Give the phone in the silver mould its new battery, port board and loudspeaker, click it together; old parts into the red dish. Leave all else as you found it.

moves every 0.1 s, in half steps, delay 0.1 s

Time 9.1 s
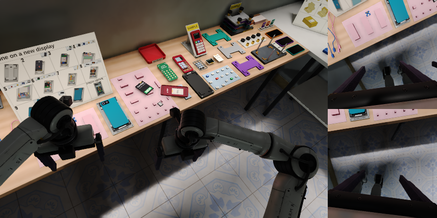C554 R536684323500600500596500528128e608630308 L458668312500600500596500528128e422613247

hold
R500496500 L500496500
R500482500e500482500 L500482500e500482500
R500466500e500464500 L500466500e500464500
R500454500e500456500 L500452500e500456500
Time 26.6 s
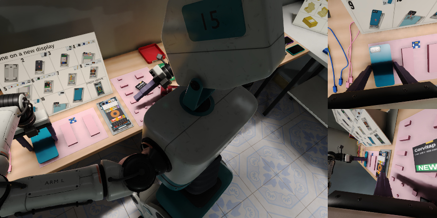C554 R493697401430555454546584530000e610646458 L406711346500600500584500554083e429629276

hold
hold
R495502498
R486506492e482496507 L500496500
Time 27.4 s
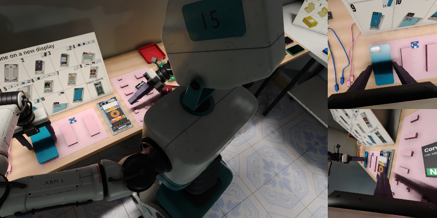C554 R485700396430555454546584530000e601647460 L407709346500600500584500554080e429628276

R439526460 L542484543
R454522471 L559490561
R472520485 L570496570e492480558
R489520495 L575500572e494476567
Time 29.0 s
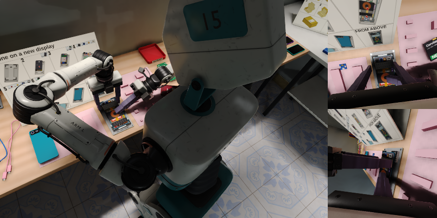C554 R473707388428551453543586529000e583657459 L464707398500600499584500554080e435619331

L499514502
L496508500
L497504501
hold
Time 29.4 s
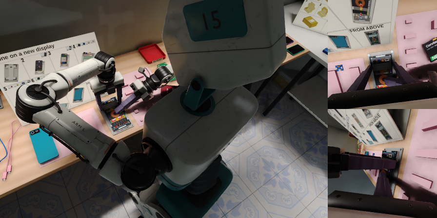C554 R473707388428551453543586529000e583657459 L465709398500600500584500554080e436621332

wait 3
L496502500
hold
L496502500
hold
hold
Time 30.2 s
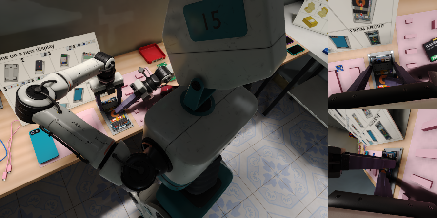C554 R473707388428551453543586529000e583657459 L464709398500600500584500554080e435621332

L497502501
L497502501500500500478
hold
hold
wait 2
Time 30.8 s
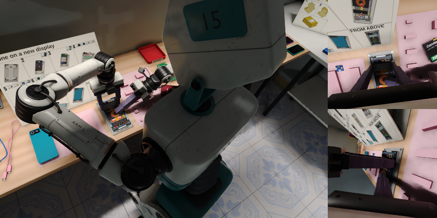C554 R473707388428551453543586529000e583657459 L464709398500600500584500554068e435621332

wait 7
L497498501
L497494501
L497488501
L497488501
L497492501
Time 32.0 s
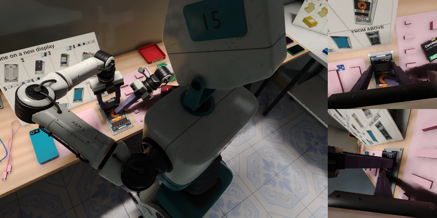C554 R473707388428551453543586529000e583657459 L464707398500600500584500554068e435620332

L497492501
L496490498
L496490498
hold
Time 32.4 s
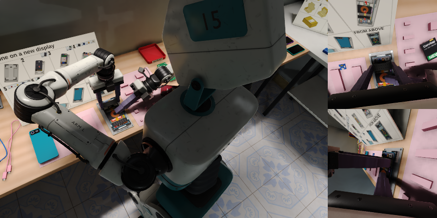C554 R473707388428551453543586529000e583657459 L464705398500600500584500554068e436619331

L499500502
hold
hold
L489502495
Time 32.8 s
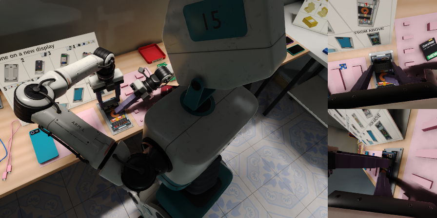C554 R473707388428551453543586529000e583657459 L464705398500600500584500554068e436619331

L481502489
L466502478e489496471
L450502469e484496458
L435502458e478502445
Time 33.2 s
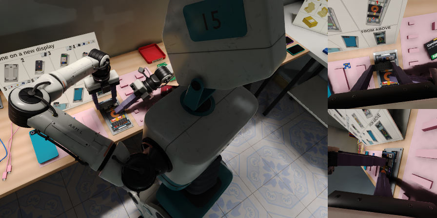C554 R473707388428551453543586529000e583657459 L459705395500600500584500554068e434618328

L428504449e478506436
L432508446e481508435
L443514451
L462524468
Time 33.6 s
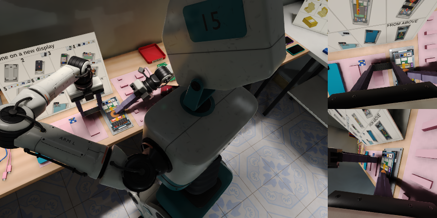C554 R473707388428551453543586529000e583657459 L445705384500600500584500554068e429620314

L481534483
L493530495
L498522499
L497512501
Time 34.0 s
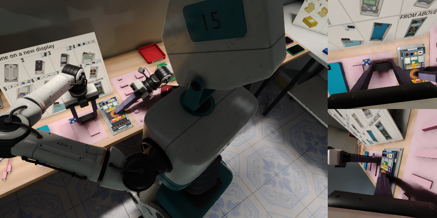C554 R473707388428551453543586529000e583657459 L442711380500600500584500554068e428623310

L497508501
hold
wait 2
L497502501500498500512
hold
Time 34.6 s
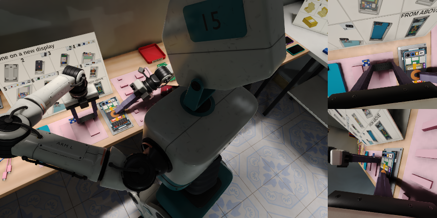C554 R473707388428551453543586529000e583657459 L441712380500600500584500554068e428623310

hold
hold
hold
hold
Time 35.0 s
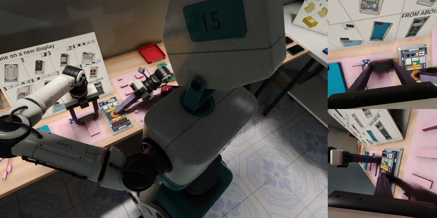C554 R473707388428551453543586529000e583657459 L441712380500600500584500555080e428623310

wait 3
L499498502
L499492502
L497486501
L505480493
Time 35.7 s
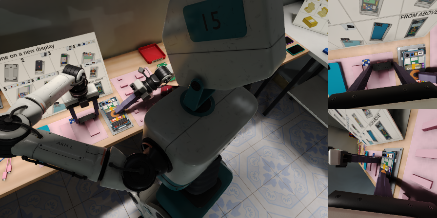C554 R473707388428551453543586529000e583657459 L442711381500600500583500555080e428623310

L522476485
L542480475
L563490460e503480479
L579498458e505480489
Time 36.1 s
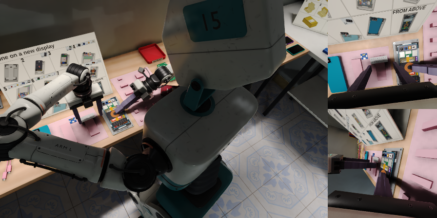C554 R473707388428551453543586529000e583657459 L449706376499600500583500555080e428620307

L591502468e504486506
L592502490e507488534
L587502516e516484564
L572506530499502497500e521488572
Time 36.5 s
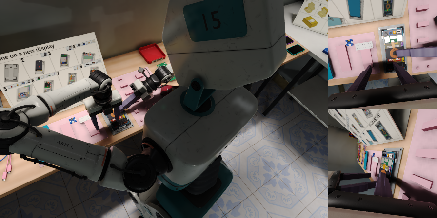C554 R473707388428551453543586529000e583657459 L468706371499600500583501555080e429617309

L551512529
L528516521
L509516508
L499514502
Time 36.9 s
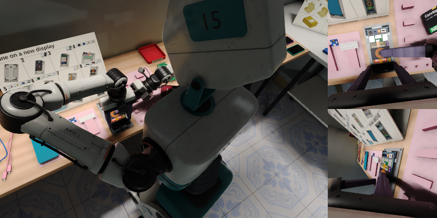C554 R473707388428551453543586529000e583657459 L478708376500600500584500554080e433615322

L497510501
hold
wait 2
L498502499500500500477
hold
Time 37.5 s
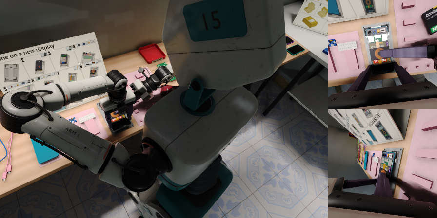C554 R473707388428551453543586529000e583657459 L478709377500600500584500554080e433616322

L497502501
hold
hold
hold
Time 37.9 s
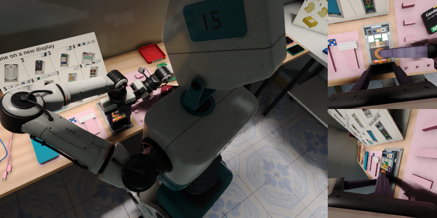C554 R473707388428551453543586529000e583657459 L478709376500600500584500554069e433616323

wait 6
L496500500
L496496500
L497490501
L496484500
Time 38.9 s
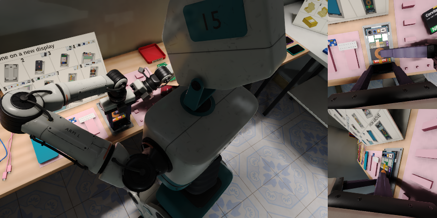C554 R473707388428551453543586529000e583657459 L478709376500600500584500554068e433616322

L479482489
L458486475
L438494462
L422500455e481508413
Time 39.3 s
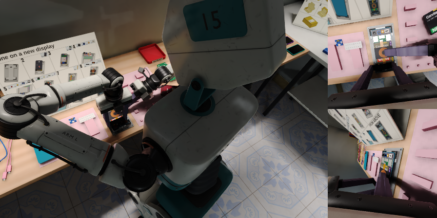C554 R473707388428551453543586529000e583657459 L474705374500600500584500554068e431615316

L412504457e486512413
L415510465e490518428
L440524478
L467536490
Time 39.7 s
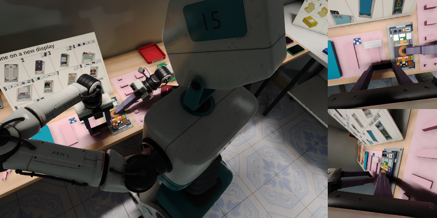C554 R473707388428551453543586529000e583657459 L457706365500600501584499554068e428619298

L486532498
L496522500
L497512501
L497508501
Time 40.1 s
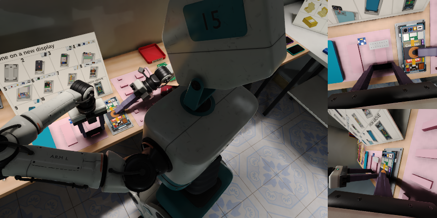C554 R473707388428551453543586529000e583657459 L453712363500600500584500554068e427622296

hold
hold
L498504499500500500512
hold
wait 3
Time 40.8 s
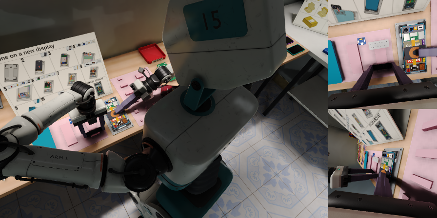C554 R473707388428551453543586529000e583657459 L452712363500600500584500554068e427622296

hold
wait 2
R502526501 L499500502
R502512501 L499496502
R502500501 L497492501
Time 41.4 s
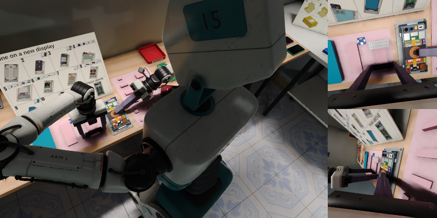C554 R473707388428552453543586529000e583657459 L453713363500600500584500554080e427622297

R502490501 L498484499
R499488508e495480502 L502478510
R490490524e496470505 L510474526
R483498538e496468505 L520478550
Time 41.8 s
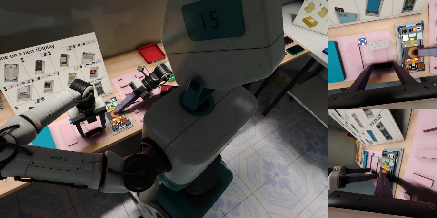C554 R473705388430554454546584530000e582655460 L452709364500600500584500554080e427621296

R476502549 L531488573
R476504549 L548498580e516486597
R483508538 L567502571e523486593
R490512522 L568504554e525492578
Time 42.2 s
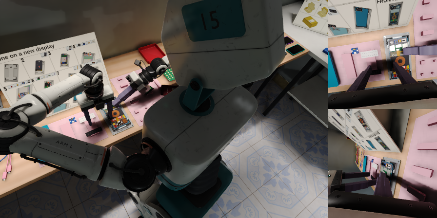C554 R468705398430555454546584530000e581649460 L459706378500600500584501554080e430618313

R498518510 L554510537
R499522502 L532516523
R500528500 L513516510
R500534500 L501514503
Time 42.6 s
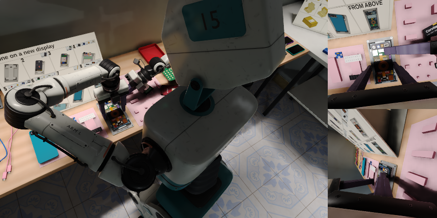C554 R467707401429554454545584530000e581651460 L471708387499600500584501554080e434617326

L496510500
hold
hold
L498502499
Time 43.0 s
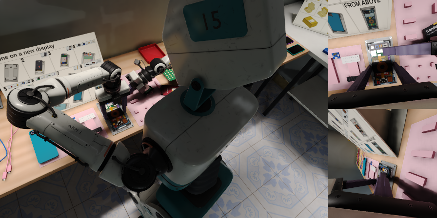C554 R467708401428552454543585529000e582652460 L471710387499600500584500554080e434618327

hold
L497502501
L497502501501500498477
hold
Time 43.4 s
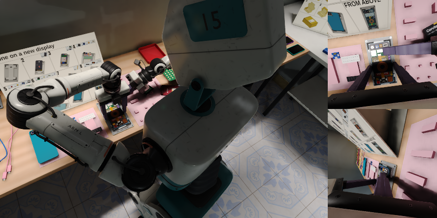C554 R467708401428552454543585529000e582652460 L472710387499600500584500554080e434618327

hold
hold
hold
hold
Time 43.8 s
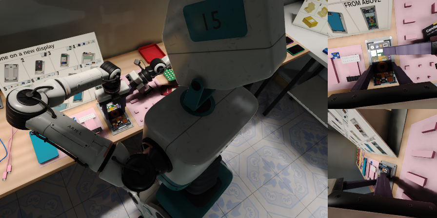C554 R467708401428552454543585529000e582652460 L472710387500600501584500554068e434618326

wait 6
L497498501
L497494501
L497488501
L496484500
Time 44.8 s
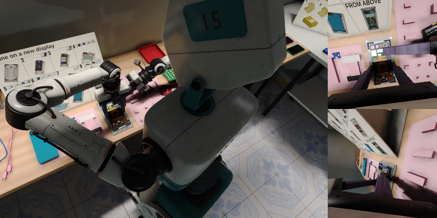C554 R467708401428552454543585529000e582652460 L471709387500600501584500554068e433618326

L481484489
L460488476
L436494461
L419498451e482502427
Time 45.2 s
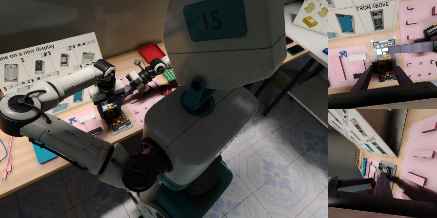C554 R467708401428552454543585529000e582652460 L466705383500600501584499554068e432617321

L411502448
L412502446497500501500
L410502445
L410504447
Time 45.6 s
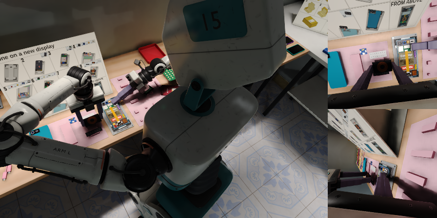C554 R467708401428552454543585529000e582652460 L447705371500600500584500554068e428619303

L413510449e498516434
L421518452e501516444
L441526465e501516463
L463532479e499514482
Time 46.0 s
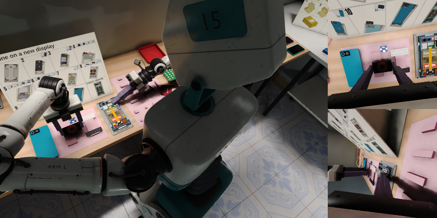C554 R467708401428552454543585529000e582652460 L430707361500600500584500554068e427623288

L481528494
L494520499500498500500
L497512501
L497508501
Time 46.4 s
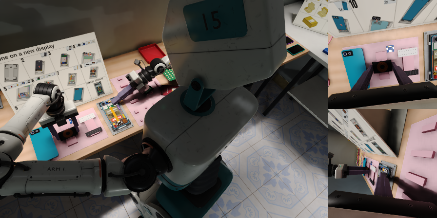C554 R467708401428552454543585529000e582652460 L427712359500600500584500555068e427626286

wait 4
L499504502
hold
hold
L499504502
hold
hold
L497504501500500500510
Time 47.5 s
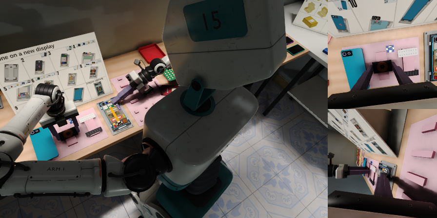C554 R467708401428552454543585529000e582652460 L427712359500600500583500555068e427626286

L497504501500500500506
hold
hold
hold
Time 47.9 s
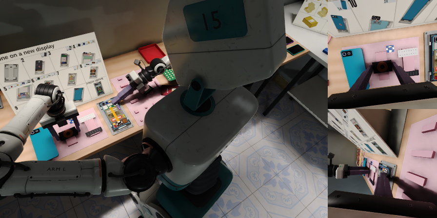C554 R467708401428552454543585529000e582652460 L427713359500600500583500555074e427626286

hold
L499500502
L499498502
L497492501
L497486501
L497488501
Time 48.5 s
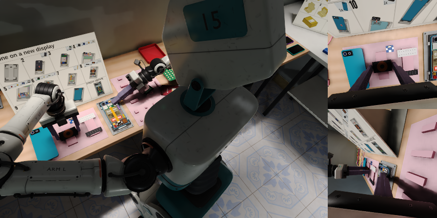C554 R467708401428552454543585529000e582652460 L427711359500600500583500555074e427626286

hold
L497500501
hold
hold
L513492510500500500490
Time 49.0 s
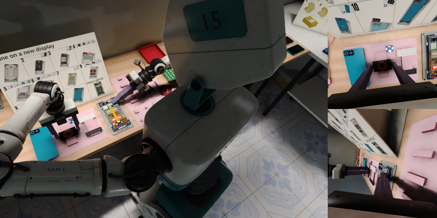C554 R467708401428552454543585529000e582652460 L427709359500600500583500555074e427625286

L532482521
L555484535
L572494545e501478557
L582500551e503478569
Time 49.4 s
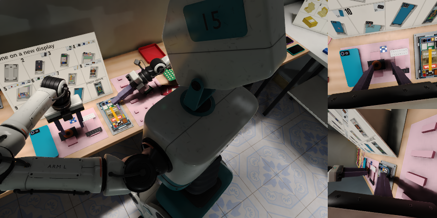C554 R467708401428552454543585529000e582652460 L434706363499600500583500555064e427623290

L584500552499502497500e505482574
L583502554e507488578
L581504553501500498500e514486578
L580502552
